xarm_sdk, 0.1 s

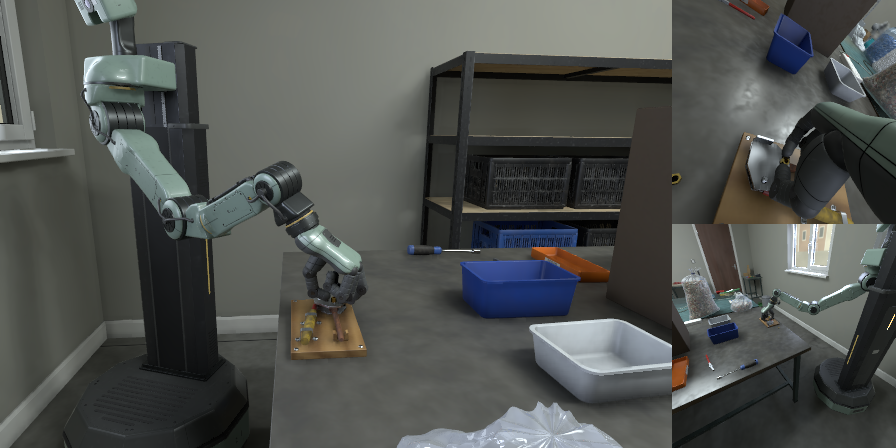R 330 704 31, -4 -10 -99, -8 99 -9, 5, tips 23 38 128, 25 72 130, 8 54 76, -14 52 68. Base. Camera 1058 903 361, -94 -26 -22, -26 96 1
arm.set_servo_cartesian([330.3, 703.8, 31.0, -174.7, -2.5, -175.9])
arm.set_gripper_position(40)
arm.move_thumb(22.6, 38.2, 128.0)
arm.move_index(24.9, 71.7, 130.1)
arm.move_middle(8.4, 53.7, 76.3)
arm.move_ring(-13.5, 51.6, 68.0)
base.move(0.0, 0.0, 0.0)

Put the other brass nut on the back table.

arm.set_servo_cartesian([330.6, 703.0, 29.7, -174.2, -0.4, -193.9])
arm.set_gripper_position(36)
arm.move_thumb(22.6, 39.2, 129.0)
arm.move_index(23.9, 73.3, 130.1)
arm.move_middle(8.4, 51.7, 85.3)
arm.move_ring(-13.5, 48.6, 76.0)
